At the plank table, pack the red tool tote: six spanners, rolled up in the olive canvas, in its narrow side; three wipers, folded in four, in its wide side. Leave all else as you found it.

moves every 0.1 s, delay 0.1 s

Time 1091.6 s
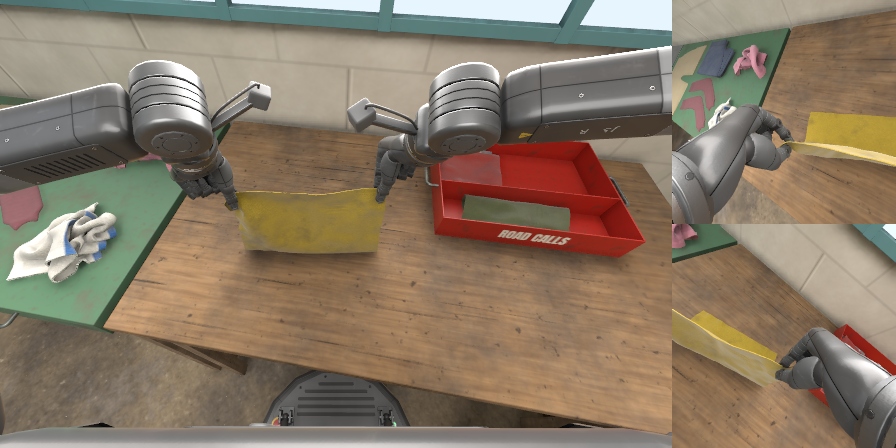C555 R520594333482597483495516599000t513541625i517553626m506545563r490543556l478542551e604525294 L455595329518597486561477424000t514457622i523449624m506455563r490457556l478458551e387551293 E500552

hold
hold
hold
hold
hold
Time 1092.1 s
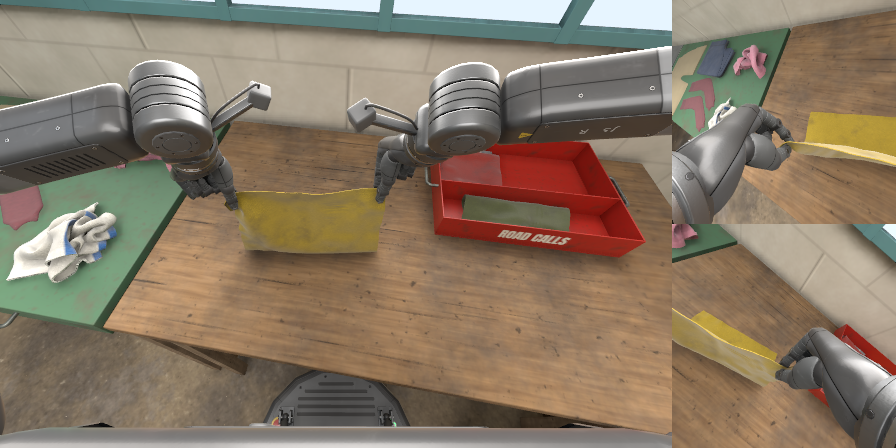C555 R520594333482597483495516599000t513541625i517553626m506545563r490543556l478542551e604525294 L455595329518597485561477424000t514457622i523449624m506455563r490457556l478458551e387551293 E500552

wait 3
R500500497t504523491i504478490 L500500498t503489496i496512495
R500502496t503518493i503482493 L500502496499500501500t502493498i495508497e499496500
R500505493499500500500t503515495i502485495 L500505494498500502500t503496499i496506498e501492501
R499507491498500500500t503513496i502487496 L500506493498501503500t505497499i499505498e503492502
R499508488497500500500t503512497i502490497 L500508491498501504500t506498500i500504499e502492502
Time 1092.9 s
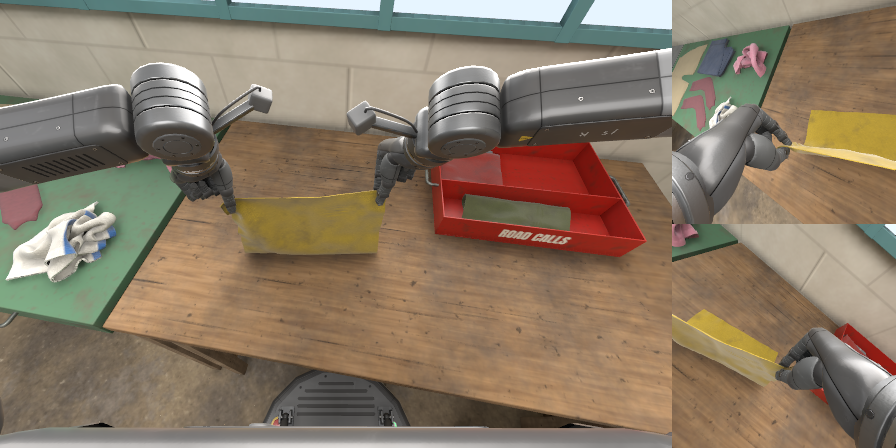C555 R520594332482597483495517598000t513540625i516553626m506545563r490543556l478542551e604525294 L455596328517597484561477424000t510458622i517448625m506455563r490457556l478458551e387549293 E500552

R499511487497500500500t503511497i502491497m500499501r500500501l501499501 L500511489497501504500t506498500i500503499m500501501r500501501e504491503
R499511487497500500500t503510497i502492497m500499502r500499502 L500511489496501505500t505499500i500502499m500501502r500501502l501501501e503494504
R499511487496500500500t502509497m500499503r500499503l501499502 L500511489496502505500m500501503r500501503l501501502e505500505
R499511488496500500500i500493498m500500503l500499502 L500511490496504505500t504499500m500500503l501501502e507496505
R499512489496500500500t502510498m500500503r500499502l500499502 L500512491496504505500i500501500m500500503r500501502l500501502e506494505
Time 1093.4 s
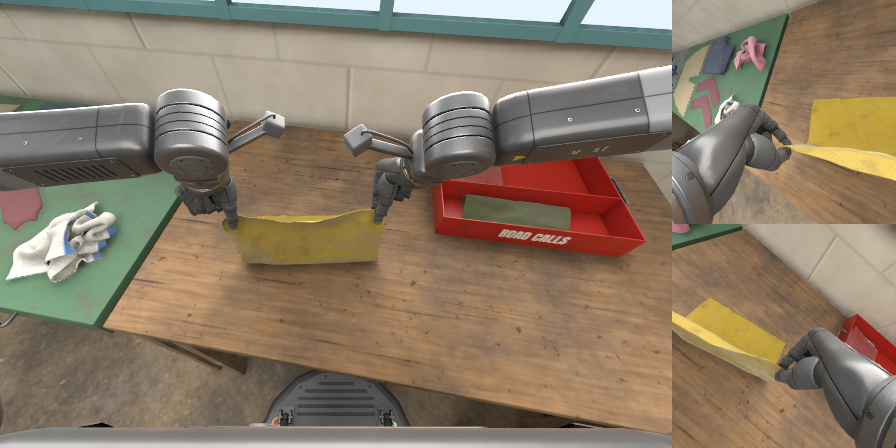C555 R519600326482596477495522597000t514538626i518552626m506544565r490542558l479541552e604527295 L454601323509597478561478424000t512460623i517448625m506456564r490458558l479459552e389546295 E500552

R499511490496500500500m500500503r500499502 L501510492496504505500m500500503r500501502l500501502e507495506
R499510491496500500500l501499501 L501510492496504504500e506499505
R499506494i501493498l501500501 L500506494497503503500t502498500m500500502e503502503
R500504496499500500500m500500501r500500501 L500504496498502502500r500500501l501500501e502501502
R500502497r500500501l500500501 Le500502501
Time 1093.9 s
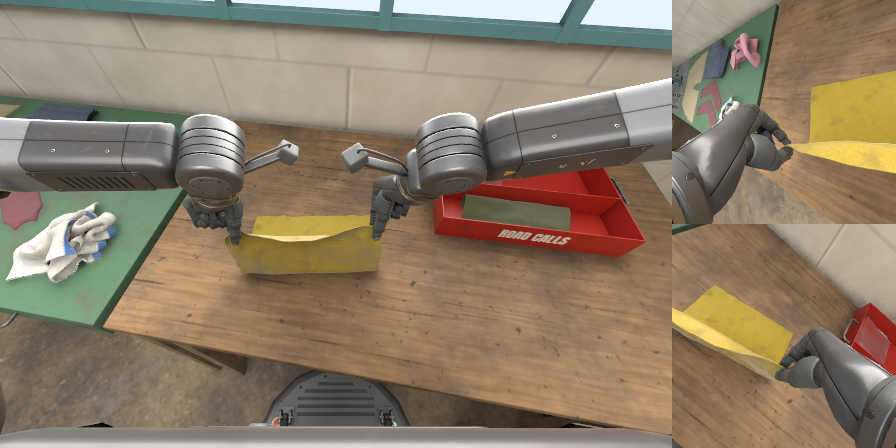C555 R518606321482594471495528596000t513540626i516554626m506544568r490541561l479540555e603530297 L454607319499596471557477421000t514461624i517447625m506456569r490459561l478460555e392545297 E500552

Rt502508498 Lr500500501
Rr500500501
hold
Rt503507498m500500501
hold
Lm500500501
hold
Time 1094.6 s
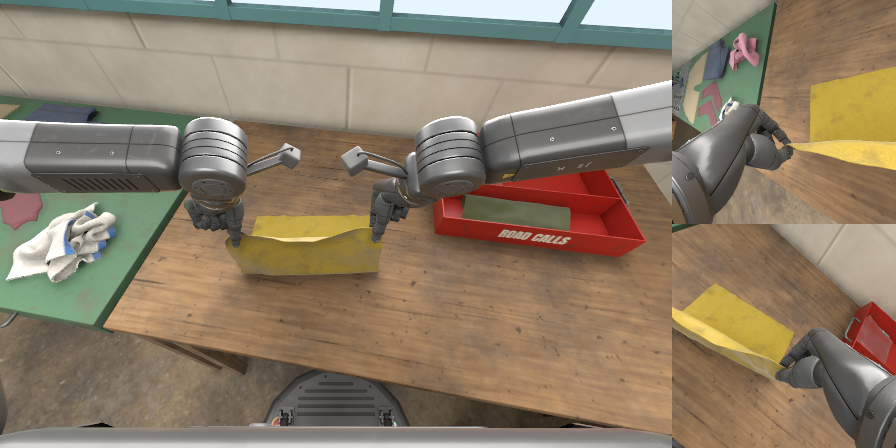C555 R518607321482594471495529596000t513539626i516553626m506544570r490541562l478540556e603530297 L454608319498596471557477421000t514461624i517447625m506456570r490459562l479460556e392546298 E500552

Rt503509497i502492497 L500499499500501500500t501497499i500503499
R500500501499500500500m500500499 L500500501499501499500m500500499
R500501504498500499500i501491497r500500499 L500501504498502498500r500500499
R500502508496500499500t502509498 L500502508497503497500
R500502511495500500500m500500499l501500499 L500502511496505496500m500500499l500500499
R500503514495500500500 L499503514495506495500
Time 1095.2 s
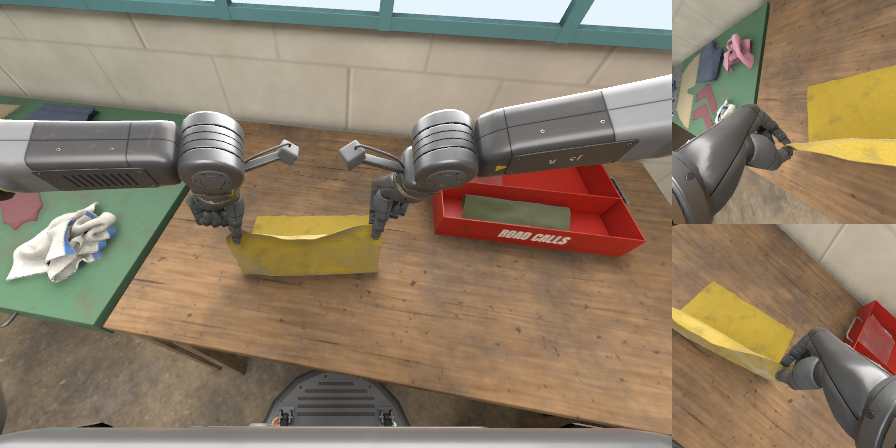C555 R518607323483593467495533594000t513540625i516554626m506544569r490541561l478540556e602531298 L454608321500595467553472420000t514461624i516447625m506456569r490459561l479460556e391546297 E500552

R500505516494500500500 L499504516494506495500
R499506517493500500500 L499505517494506494500
R500507517493500500500 L500507518494506494500
R500509517494500499500 L500509517494506494500
R500511516493500499500 L500510517494506494500
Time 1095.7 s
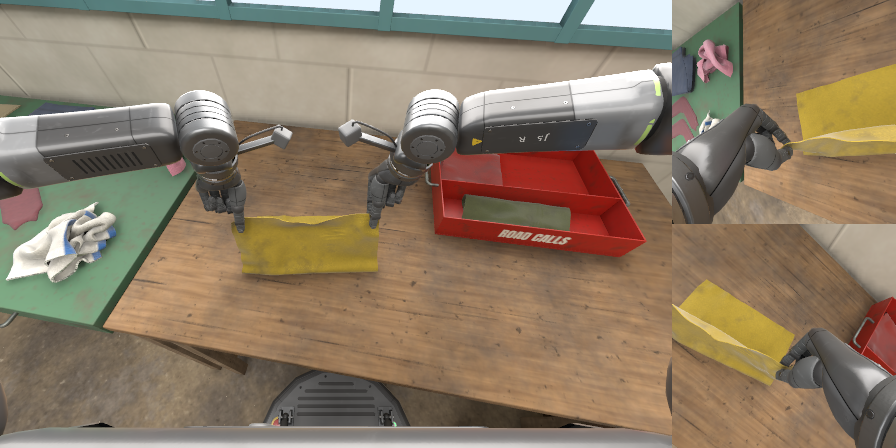C555 R518611332483588456495544590000t512541625i516554626m506544568r490541561l479540555e599534301 L454612330505590456541458419000t514461624i516447625m506456568r490459561l479460555e390549296 E500552

R500512517493500500500 L500511517494505493500e502505502
R501512517493500500500 L500512517494504493500
R501513516493500500500 L500512517494504494500
R501515515494500500500 L500514516494504495500
R501516514494500499500 L500515514494503495500
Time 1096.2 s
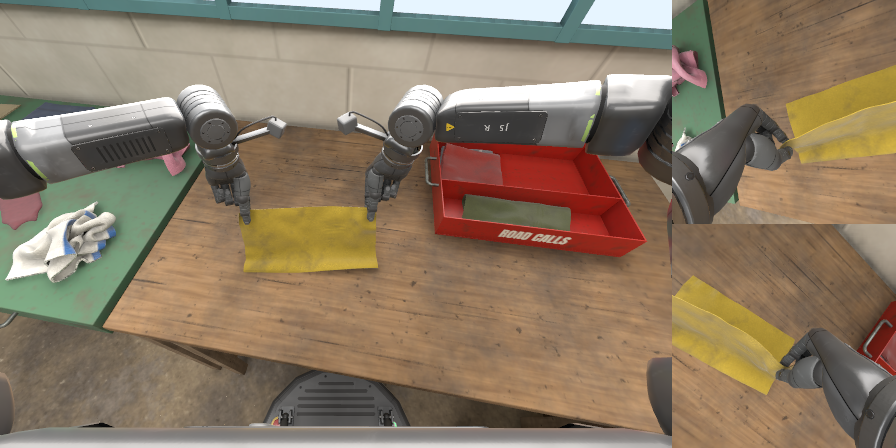C555 R518617340484581444495556583000t512541625i516554626m506544568r490541561l479540555e593540305 L454618339511583445528444422000t514461624i516447625m506456568r490459561l479460555e392552298 E500552

R500516513494500499500 L500516513494503495500
R500517513494500500500 L500516512495503495500
R501518511494500500500 L500517511495502496500
R501519510494500499500 L501518510495502496500
R501518508495500499500 L502518509495502496500
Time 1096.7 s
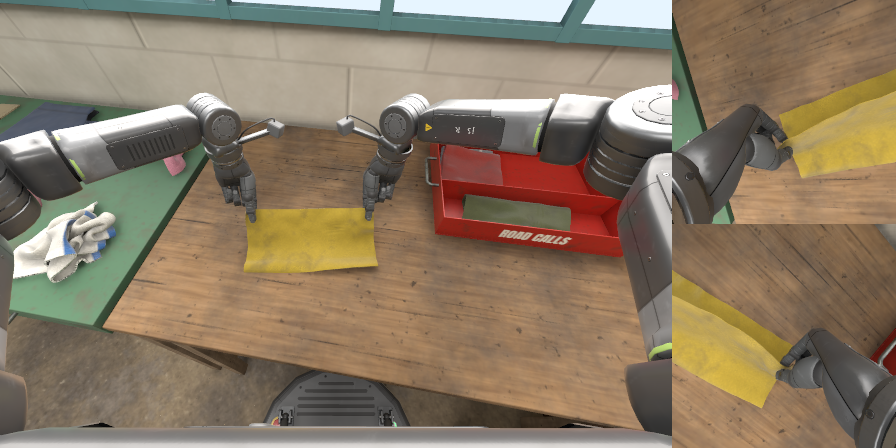C555 R519627347484575435496565576000t512541625i516554626m506544568r490541561l479540555e586549309 L454627345514575436519434427000t514461624i516447625m506456568r490459561l479460555e397558301 E500552

R500517507496500500500 L501516507496501497500
R501513505496501500500 L501513505497501498500
R501509503 L501509503
R501505502499500500500 L500505501499500499500
R500502500 L500502500500500500500
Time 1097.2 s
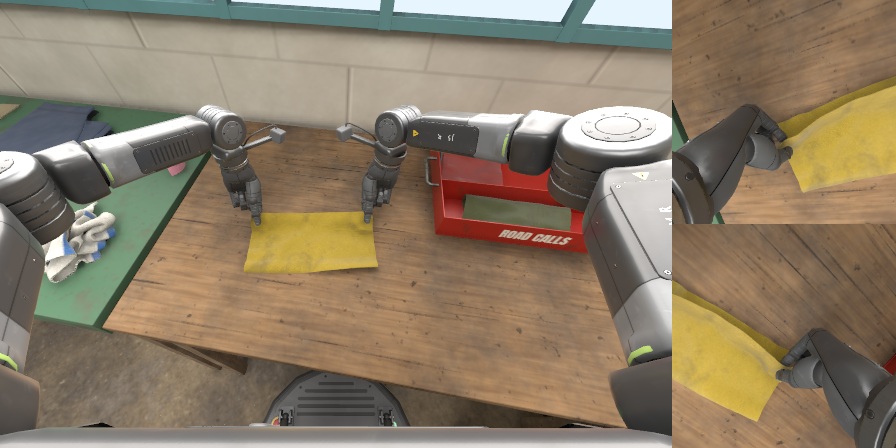C555 R519634350485570430496570571000t512541625i516554626m506544568r490541561l479540555e579556311 L455634348516570431514429431000t514461624i516447625m506456568r490459561l479460555e403564303 E500552

hold
hold
R501499499
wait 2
R501499500 L501499501
R501500502 L501499502
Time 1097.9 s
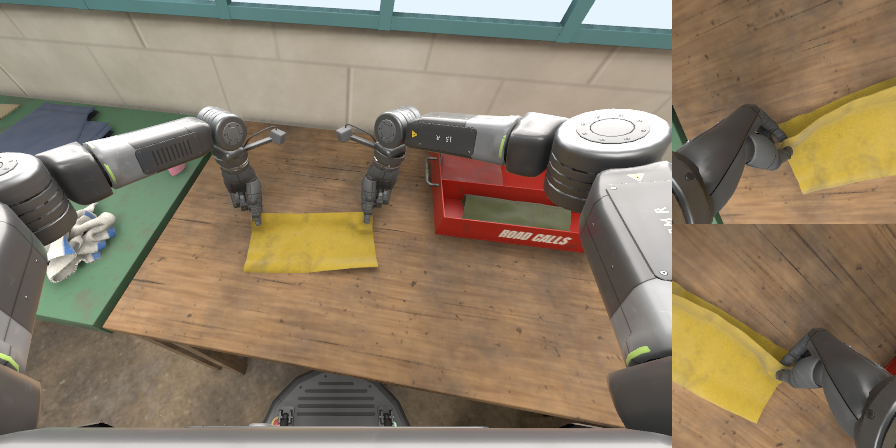C555 R519635350485570430496570571000t512541625i516554626m506544568r490541561l479540555e578557311 L455635349516570431514429431000t514461624i516447625m506456568r490459561l479460555e403564304 E500552

R500500503 L501499502
R500500503 L500500502
R500499502 L500500502
hold
hold
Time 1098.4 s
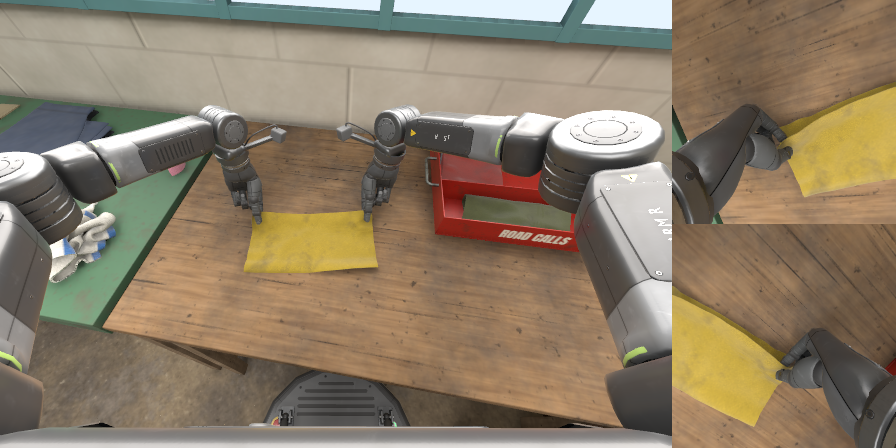C555 R519635352485570430496570571000t512541625i516554626m506544568r490541561l479540555e577558312 L455635350516570431514429431000t514461624i516447625m506456568r490459561l479460555e404565304 E500552

Rt503507498i502492498 Li500502499
Rt503502499i501496499m500499503r500500502l500500502 L500498499t501500500i500499500m500500502r500500502l500500502
Rt503497499i500501499m500499505r500501503l500499503 Lt501502500i500497500m500501504
Rt502497499i499503499m500500505r500501503 Lt501503501i500497501m500501504
Rt502497499i499504499r500500502l500500502 Li500497501m500501503r500500502l500500502
Rl500500502 Li499498500m500500502
